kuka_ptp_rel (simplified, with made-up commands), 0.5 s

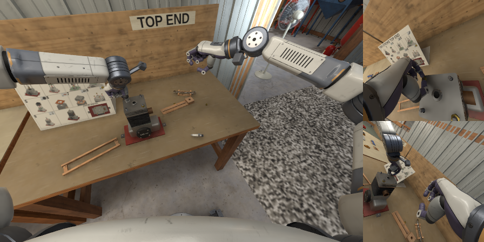R joints 92 43 -85 89 122 -35 -33, 633 -51 361, 21 45 -87, 37 78 50, 11, tips 18 29 107, 18 65 108, 6 44 74, -10 41 66, -21 39 59. L joints 113 40 -124 102 67 -79 110, 600 269 218, 0 0 -100, -69 -72 0, 1, tips 17 -34 106, 19 -58 109, 7 -43 64, -9 -41 57, -21 -41 52. Torso joints 768. Base. Head 0 50. Camera 126 0 635, 64 0 -77, 0 -100 0

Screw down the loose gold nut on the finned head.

R: PTP_REL {A1 -0.14, A2 0.23, A3 0.05, A4 0.22, A5 0.03, A6 0.09, A7 -0.13}
L: PTP_REL {A1 0.64, A2 13.22, A3 -0.33, A4 0.49, A5 7.71, A6 32.11, A7 -59.64}
L: GRIP(0.0)
L: SET_middle({middle_x 0.0, middle_y -0.9, middle_z -1.0})
L: SET_ring({ring_x -0.3, ring_y -1.2, ring_z -0.6})
L: SET_little({little_x -0.1, little_y -0.4, little_z -0.9})
SET_torso({t1 1.1})
